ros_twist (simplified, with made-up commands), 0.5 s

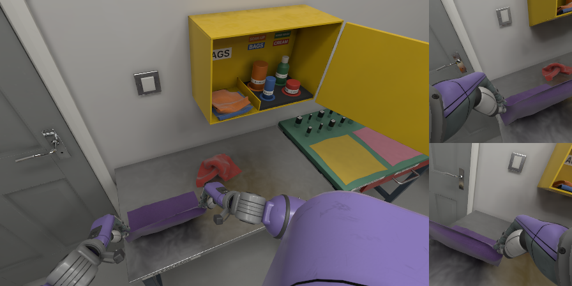R 548 -119 141, 18 34 -92, 98 0 19, 0, tips 13 48 123, 23 50 126, 4 54 128, -13 47 121. L 548 131 149, 18 -34 -92, -98 0 -19, 0, tips 15 -41 125, 22 -51 126, 8 -49 124, -13 -47 122. Base. Camera 175 11 824, 65 -29 -70, -38 -92 2

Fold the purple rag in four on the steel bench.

right_twist: {linear: {x: -0.040, y: -0.001, z: -0.041}, angular: {x: 0.01, y: 0.07, z: 0.00}}
right_gripper: {position: 0.000}
right_thumb: {thumb_x: 0.000, thumb_y: 0.000, thumb_z: 0.000}
right_index: {index_x: 0.000, index_y: 0.000, index_z: 0.000}
right_middle: {middle_x: 0.000, middle_y: 0.000, middle_z: 0.000}
right_ring: {ring_x: 0.000, ring_y: 0.000, ring_z: 0.000}
left_twist: {linear: {x: -0.041, y: 0.002, z: -0.041}, angular: {x: -0.01, y: 0.09, z: 0.00}}
left_gripper: {position: 0.000}
left_thumb: {thumb_x: 0.000, thumb_y: 0.000, thumb_z: 0.000}
left_index: {index_x: 0.000, index_y: 0.000, index_z: 0.000}
left_middle: {middle_x: 0.000, middle_y: 0.000, middle_z: 0.000}
left_ring: {ring_x: 0.000, ring_y: 0.000, ring_z: 0.000}
cmd_vel: {linear: {x: 0.000, y: 0.000}, angular: {z: 0.000}}
